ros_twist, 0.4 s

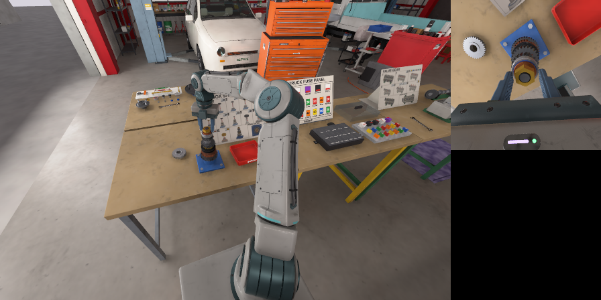R 646 -8 237, 0 0 -100, -51 -86 0, 44. Camera 1 123 722, 68 -23 -69, -33 -95 0

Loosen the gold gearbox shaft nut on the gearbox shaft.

twist: {linear: {x: 0.001, y: 0.001, z: -0.001}, angular: {x: 0.00, y: 0.00, z: -0.98}}
gripper: {position: 0.044}
